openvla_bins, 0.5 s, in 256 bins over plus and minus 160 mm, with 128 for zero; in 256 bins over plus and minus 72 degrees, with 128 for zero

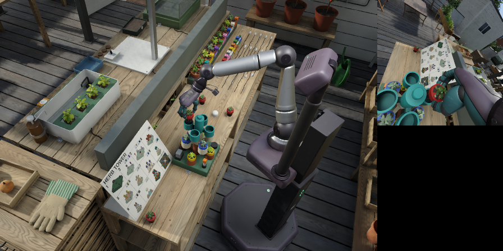R 1 -58 1537, -2 66 75, -81 43 -40, 40, tips 15 18 124, 24 73 125, 6 73 125, -10 42 56, -22 41 51. Base. Camera 1461, 3 -66 -75

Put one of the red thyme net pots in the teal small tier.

126 148 152 130 127 129 67 128 128 128 128 128 128 128 128 128 128 129 127 128 128 128 128 128 128
